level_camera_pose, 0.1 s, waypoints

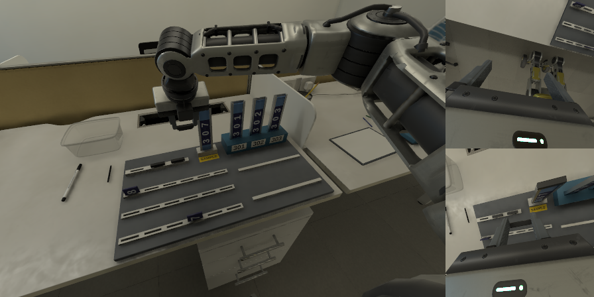R -103 271 404, -13 90 41, 95 0 31, 44. L -379 156 46, 0 100 0, 95 0 31, 110. Base. Head -18 42. Camera 459, 0 67 74, 100 0 0
R474568351487590541595500531044 L405539261500600500595500531110 B500500500 E500500

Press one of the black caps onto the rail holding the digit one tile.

R481565354487591540595500531034 B500500501
